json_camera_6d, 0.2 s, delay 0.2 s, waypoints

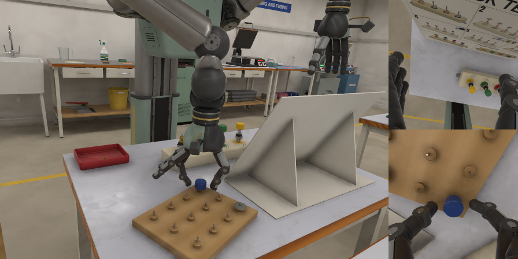R 16 123 646, -6 95 30, -98 -11 16, 44, tips 0 -31 145, 23 104 128, 0 30 146, -23 104 128. L 375 -174 783, -7 95 31, -76 15 -63, 126, tips 0 76 145, 23 -74 147, 0 -74 147, -23 -74 147. Base. Camera 357, 7 -95 -30
{"right": {"position": [0.016, 0.123, 0.646], "rotation": [-0.183, 0.290, -0.939, -0.981, -0.114, 0.156], "gripper": 0.044, "thumb": [0.000, -0.031, 0.145], "index": [0.023, 0.104, 0.128], "middle": [0.000, 0.030, 0.146], "ring": [-0.023, 0.104, 0.128]}, "left": {"position": [0.375, -0.174, 0.783], "rotation": [0.646, 0.278, -0.711, -0.760, 0.147, -0.633], "gripper": 0.126, "thumb": [0.000, 0.076, 0.145], "index": [0.023, -0.074, 0.147], "middle": [0.000, -0.074, 0.147], "ring": [-0.023, -0.074, 0.147]}, "base": [0.000, 0.000, 0.000]}

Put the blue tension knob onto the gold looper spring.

{"right": {"position": [0.016, 0.123, 0.646], "rotation": [-0.187, 0.288, -0.939, -0.980, -0.119, 0.159], "gripper": 0.010, "thumb": [0.000, -0.019, 0.145], "index": [0.023, 0.104, 0.129], "middle": [0.000, 0.018, 0.147], "ring": [-0.023, 0.104, 0.129]}, "left": {"position": [0.375, -0.174, 0.783], "rotation": [0.646, 0.277, -0.711, -0.760, 0.146, -0.634], "gripper": 0.126, "thumb": [0.000, 0.076, 0.145], "index": [0.023, -0.074, 0.147], "middle": [0.000, -0.074, 0.147], "ring": [-0.023, -0.074, 0.147]}, "base": [0.000, 0.000, 0.000]}
